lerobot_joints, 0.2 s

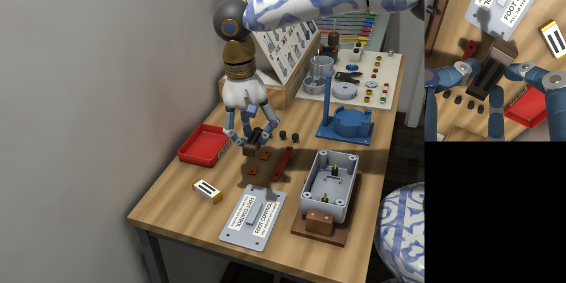R joints -18 20 -6 84 3 81 10, 498 105 138, -8 0 -100, 100 1 -8, 28, tips 0 -27 146, 15 11 145, -17 11 144. Torso joints 415. Base. Camera 235 748 638, 39 -71 -59, -90 -42 -10
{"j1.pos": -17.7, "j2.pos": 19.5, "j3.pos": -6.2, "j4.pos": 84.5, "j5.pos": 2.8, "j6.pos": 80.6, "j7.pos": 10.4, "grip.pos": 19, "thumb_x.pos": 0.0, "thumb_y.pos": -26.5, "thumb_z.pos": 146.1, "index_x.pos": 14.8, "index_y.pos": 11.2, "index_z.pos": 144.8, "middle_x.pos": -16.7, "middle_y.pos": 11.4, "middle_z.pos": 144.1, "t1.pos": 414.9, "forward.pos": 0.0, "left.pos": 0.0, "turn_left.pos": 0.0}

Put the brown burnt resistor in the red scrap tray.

{"j1.pos": -11.7, "j2.pos": 29.7, "j3.pos": -2.4, "j4.pos": 70.5, "j5.pos": 1.7, "j6.pos": 83.9, "j7.pos": 8.4, "grip.pos": 9, "thumb_x.pos": 0.0, "thumb_y.pos": -18.8, "thumb_z.pos": 143.3, "index_x.pos": 11.6, "index_y.pos": 5.4, "index_z.pos": 142.6, "middle_x.pos": -13.9, "middle_y.pos": 7.9, "middle_z.pos": 142.6, "t1.pos": 414.8, "forward.pos": 0.0, "left.pos": 0.1, "turn_left.pos": 0.0}
